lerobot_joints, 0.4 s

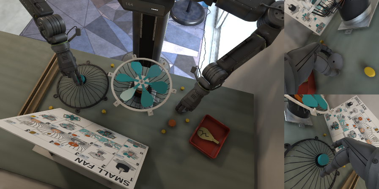R joints 112 64 -122 122 74 -41 30, 479 -192 101, 0 0 -100, 81 58 0, 81, tips 13 -11 103, 20 88 105, 6 90 105, -8 34 55, -18 33 50. L joints 95 76 -118 117 68 -32 18, 464 280 12, 1 0 -100, -85 53 0, 49, tips 13 -9 105, 20 -72 106, 5 -70 105, -8 -34 50, -18 -33 46. Torso joints 646. Base. Camera 793 144 732, -42 -7 -90, -25 97 4
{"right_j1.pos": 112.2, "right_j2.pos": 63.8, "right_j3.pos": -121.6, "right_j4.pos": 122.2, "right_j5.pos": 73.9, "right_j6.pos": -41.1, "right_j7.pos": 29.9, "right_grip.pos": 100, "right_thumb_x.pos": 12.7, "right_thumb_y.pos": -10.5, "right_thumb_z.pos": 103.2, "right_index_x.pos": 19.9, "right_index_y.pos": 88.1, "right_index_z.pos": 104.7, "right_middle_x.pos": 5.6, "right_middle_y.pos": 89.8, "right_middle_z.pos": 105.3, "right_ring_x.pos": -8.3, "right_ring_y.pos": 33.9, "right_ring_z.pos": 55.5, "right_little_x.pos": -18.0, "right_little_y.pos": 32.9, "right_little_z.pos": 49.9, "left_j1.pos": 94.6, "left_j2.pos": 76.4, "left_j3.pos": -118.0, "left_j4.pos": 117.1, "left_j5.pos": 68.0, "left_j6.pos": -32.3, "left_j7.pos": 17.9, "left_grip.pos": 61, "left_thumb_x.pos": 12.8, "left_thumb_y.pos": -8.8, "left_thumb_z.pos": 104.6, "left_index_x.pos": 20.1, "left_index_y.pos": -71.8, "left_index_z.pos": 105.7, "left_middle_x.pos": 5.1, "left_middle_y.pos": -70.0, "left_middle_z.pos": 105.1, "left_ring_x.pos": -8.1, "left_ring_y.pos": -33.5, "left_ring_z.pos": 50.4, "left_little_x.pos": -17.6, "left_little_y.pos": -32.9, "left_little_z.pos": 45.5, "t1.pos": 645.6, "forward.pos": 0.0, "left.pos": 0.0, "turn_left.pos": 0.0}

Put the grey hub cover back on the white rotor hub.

{"right_j1.pos": 112.2, "right_j2.pos": 63.8, "right_j3.pos": -121.6, "right_j4.pos": 122.2, "right_j5.pos": 73.9, "right_j6.pos": -41.1, "right_j7.pos": 29.9, "right_grip.pos": 100, "right_thumb_x.pos": 12.7, "right_thumb_y.pos": -9.9, "right_thumb_z.pos": 103.1, "right_index_x.pos": 19.6, "right_index_y.pos": 88.7, "right_index_z.pos": 104.3, "right_middle_x.pos": 5.6, "right_middle_y.pos": 90.0, "right_middle_z.pos": 104.6, "right_ring_x.pos": -8.3, "right_ring_y.pos": 33.8, "right_ring_z.pos": 54.9, "right_little_x.pos": -17.8, "right_little_y.pos": 32.9, "right_little_z.pos": 50.0, "left_j1.pos": 95.4, "left_j2.pos": 77.0, "left_j3.pos": -117.5, "left_j4.pos": 117.8, "left_j5.pos": 68.9, "left_j6.pos": -33.5, "left_j7.pos": 17.3, "left_grip.pos": 43, "left_thumb_x.pos": 13.7, "left_thumb_y.pos": -22.2, "left_thumb_z.pos": 103.4, "left_index_x.pos": 19.8, "left_index_y.pos": -64.5, "left_index_z.pos": 105.6, "left_middle_x.pos": 5.0, "left_middle_y.pos": -62.5, "left_middle_z.pos": 104.0, "left_ring_x.pos": -8.0, "left_ring_y.pos": -34.5, "left_ring_z.pos": 48.1, "left_little_x.pos": -17.6, "left_little_y.pos": -33.9, "left_little_z.pos": 43.3, "t1.pos": 645.6, "forward.pos": -0.1, "left.pos": -0.1, "turn_left.pos": 0.0}
